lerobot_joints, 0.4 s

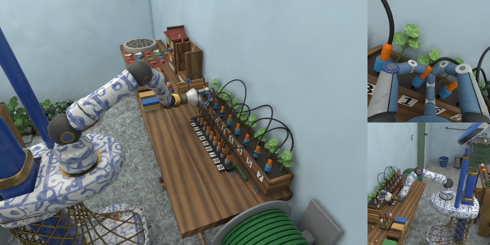R joints -11 62 24 93 23 -71 56, 745 231 136, 100 -1 -2, -1 -100 7, 6, tips 0 -14 132, 8 8 131, -4 7 131. Torso joints 521. Base. Camera 278 -726 750, 24 76 -61, 95 -32 -3
{"j1.pos": -11.2, "j2.pos": 61.7, "j3.pos": 23.5, "j4.pos": 92.6, "j5.pos": 23.4, "j6.pos": -71.2, "j7.pos": 56.1, "grip.pos": 4, "thumb_x.pos": 0.0, "thumb_y.pos": -14.1, "thumb_z.pos": 131.7, "index_x.pos": 8.0, "index_y.pos": 7.9, "index_z.pos": 130.8, "middle_x.pos": -3.6, "middle_y.pos": 7.4, "middle_z.pos": 130.5, "t1.pos": 521.3, "forward.pos": 0.0, "left.pos": 0.0, "turn_left.pos": 0.0}

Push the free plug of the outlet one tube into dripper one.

{"j1.pos": -11.5, "j2.pos": 63.5, "j3.pos": 23.0, "j4.pos": 91.6, "j5.pos": 23.0, "j6.pos": -71.4, "j7.pos": 56.3, "grip.pos": 14, "thumb_x.pos": 0.0, "thumb_y.pos": 11.1, "thumb_z.pos": 111.4, "index_x.pos": -18.1, "index_y.pos": -10.9, "index_z.pos": 99.7, "middle_x.pos": 19.4, "middle_y.pos": -10.6, "middle_z.pos": 99.5, "t1.pos": 520.4, "forward.pos": 0.0, "left.pos": 0.0, "turn_left.pos": 0.0}
